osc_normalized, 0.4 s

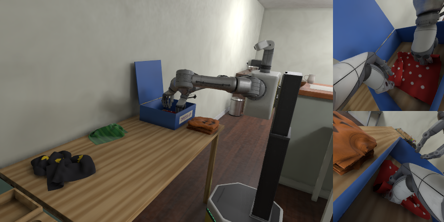R 645 -56 817, 0 0 -100, 0 100 0, 0, tips 16 35 135, 25 50 134, 8 53 136, -11 52 132. L 688 101 929, 0 0 -100, -88 47 0, 16, tips 16 -34 134, 25 -67 135, 7 -67 136, -12 -68 132. Base. Camera -93 1580 1426, 45 -84 -31, -87 -49 7

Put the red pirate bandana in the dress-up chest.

[0.000, 0.000, 0.000, 0.000, 0.000, 0.000, 1.00, 0.000, 0.000, 0.000, 0.000, 0.000, 0.000, 0.000, 0.000, 0.000, 0.000, 0.000, 0.000, 0.000, -0.011, -0.052, -0.002, -0.005, 0.021, 0.86, 0.007, -0.035, 0.003, 0.000, 0.023, 0.003, 0.000, 0.033, 0.003, 0.000, 0.038, 0.000, 0.000, 0.000, 0.000]
